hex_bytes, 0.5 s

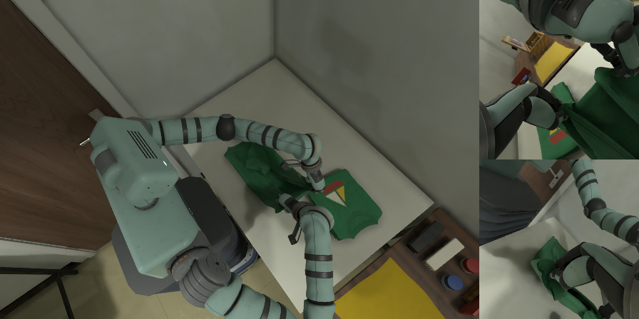R 40 916 228, -8 99 11, -57 -13 81, 0, tips 15 37 102, 18 49 106, 3 46 105. L 141 916 292, -7 99 11, -57 -13 81, 0, tips 14 -35 103, 18 -48 106, 4 -45 105. Base. Camera 1859, -11 91 41, 99 12 0

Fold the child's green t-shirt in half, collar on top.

7F79C37F68C17F180AFFF8008008008008008008008008007EF9D07F58C4809800FFF800800800800800800800800800800800800
